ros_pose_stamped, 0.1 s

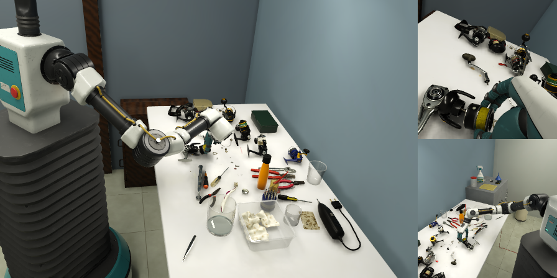R 460 -426 42, 1 25 -97, 87 47 13, 31, tips 15 24 124, 23 71 125, 6 69 125, -10 42 56, -22 42 51. Camera -636 -1075 877, 73 43 -53, 54 -84 8
pose: {position: {x: 0.4602, y: -0.4256, z: 0.0416}, orientation: {x: -0.502, y: -0.856, z: -0.111, w: 0.057}}
gripper: {position: 0.0310}
thumb: {thumb_x: 0.0151, thumb_y: 0.0240, thumb_z: 0.1241}
index: {index_x: 0.0232, index_y: 0.0711, index_z: 0.1251}
middle: {middle_x: 0.0061, middle_y: 0.0690, middle_z: 0.1248}
ring: {ring_x: -0.0101, ring_y: 0.0420, ring_z: 0.0561}
little: {little_x: -0.0218, little_y: 0.0419, little_z: 0.0507}

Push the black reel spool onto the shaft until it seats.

pose: {position: {x: 0.4598, y: -0.4255, z: 0.0386}, orientation: {x: -0.500, y: -0.844, z: -0.155, w: 0.114}}
gripper: {position: 0.0162}
thumb: {thumb_x: 0.0161, thumb_y: 0.0440, thumb_z: 0.1181}
index: {index_x: 0.0226, index_y: 0.0586, index_z: 0.1223}
middle: {middle_x: 0.0055, middle_y: 0.0608, middle_z: 0.1226}
ring: {ring_x: -0.0102, ring_y: 0.0423, ring_z: 0.0559}
little: {little_x: -0.0214, little_y: 0.0419, little_z: 0.0507}
